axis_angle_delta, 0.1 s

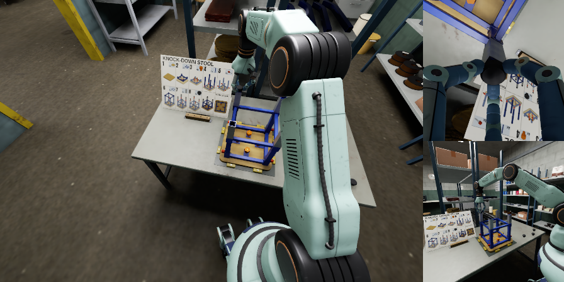R 607 -60 310, -2 1 -100, 42 91 0, 26, tips 0 -21 145, 18 11 145, -18 10 145. Base. Camera 42 195 783, 54 -12 -84, -21 -98 0

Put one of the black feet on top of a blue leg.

position: 0.0 0.0 -0.7; gripper: 1.1; thumb: 0.0 2.2 -1.2; index: -2.8 -1.6 -1.9; middle: 2.8 -1.6 -1.9
base: 0.0 0.0 0.0
